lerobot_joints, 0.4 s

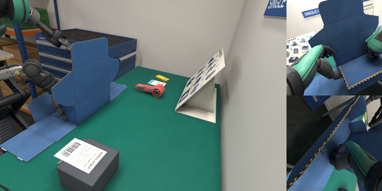R joints 45 17 -53 90 35 -70 -44, 530 1 821, 42 -29 -86, 12 96 -27, 9, tips 17 34 123, 21 47 125, 11 68 127, -12 47 122, -28 49 110. L joints 0 50 -9 113 59 -22 11, 520 220 895, 40 -47 -79, -86 10 -50, 75, tips 14 -2 125, 21 -92 125, 4 -92 125, -13 -93 122, -27 -94 107. Torso joints 271. Base. Camera 981 -407 1244, -29 83 -48, 92 37 9
{"right_j1.pos": 44.6, "right_j2.pos": 17.0, "right_j3.pos": -53.1, "right_j4.pos": 89.8, "right_j5.pos": 34.9, "right_j6.pos": -69.9, "right_j7.pos": -43.7, "right_grip.pos": 9, "right_thumb_x.pos": 17.0, "right_thumb_y.pos": 34.1, "right_thumb_z.pos": 123.4, "right_index_x.pos": 20.7, "right_index_y.pos": 47.0, "right_index_z.pos": 124.5, "right_middle_x.pos": 11.2, "right_middle_y.pos": 68.3, "right_middle_z.pos": 126.5, "right_ring_x.pos": -12.3, "right_ring_y.pos": 46.6, "right_ring_z.pos": 121.9, "right_little_x.pos": -27.9, "right_little_y.pos": 48.6, "right_little_z.pos": 109.6, "left_j1.pos": -0.4, "left_j2.pos": 50.0, "left_j3.pos": -9.2, "left_j4.pos": 112.5, "left_j5.pos": 58.6, "left_j6.pos": -22.1, "left_j7.pos": 10.8, "left_grip.pos": 78, "left_thumb_x.pos": 13.9, "left_thumb_y.pos": -1.8, "left_thumb_z.pos": 124.6, "left_index_x.pos": 21.2, "left_index_y.pos": -91.8, "left_index_z.pos": 125.1, "left_middle_x.pos": 3.9, "left_middle_y.pos": -91.7, "left_middle_z.pos": 124.9, "left_ring_x.pos": -12.8, "left_ring_y.pos": -92.5, "left_ring_z.pos": 121.7, "left_little_x.pos": -27.2, "left_little_y.pos": -93.8, "left_little_z.pos": 107.5, "t1.pos": 271.4, "forward.pos": 0.0, "left.pos": 0.0, "turn_left.pos": 0.0}

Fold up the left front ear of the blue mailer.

{"right_j1.pos": 44.7, "right_j2.pos": 16.7, "right_j3.pos": -53.6, "right_j4.pos": 87.9, "right_j5.pos": 34.8, "right_j6.pos": -69.8, "right_j7.pos": -44.1, "right_grip.pos": 0, "right_thumb_x.pos": 20.3, "right_thumb_y.pos": 60.2, "right_thumb_z.pos": 112.4, "right_index_x.pos": 18.8, "right_index_y.pos": 30.3, "right_index_z.pos": 116.3, "right_middle_x.pos": 14.4, "right_middle_y.pos": 82.5, "right_middle_z.pos": 130.5, "right_ring_x.pos": -12.3, "right_ring_y.pos": 47.0, "right_ring_z.pos": 121.8, "right_little_x.pos": -27.9, "right_little_y.pos": 49.1, "right_little_z.pos": 109.6, "left_j1.pos": 4.5, "left_j2.pos": 52.3, "left_j3.pos": -14.5, "left_j4.pos": 113.1, "left_j5.pos": 67.1, "left_j6.pos": -27.9, "left_j7.pos": 10.3, "left_grip.pos": 75, "left_thumb_x.pos": 16.0, "left_thumb_y.pos": -4.7, "left_thumb_z.pos": 124.3, "left_index_x.pos": 21.2, "left_index_y.pos": -91.9, "left_index_z.pos": 125.1, "left_middle_x.pos": 3.9, "left_middle_y.pos": -91.6, "left_middle_z.pos": 124.9, "left_ring_x.pos": -12.7, "left_ring_y.pos": -92.7, "left_ring_z.pos": 121.7, "left_little_x.pos": -27.2, "left_little_y.pos": -93.9, "left_little_z.pos": 107.7, "t1.pos": 270.8, "forward.pos": 0.0, "left.pos": 0.0, "turn_left.pos": 0.0}
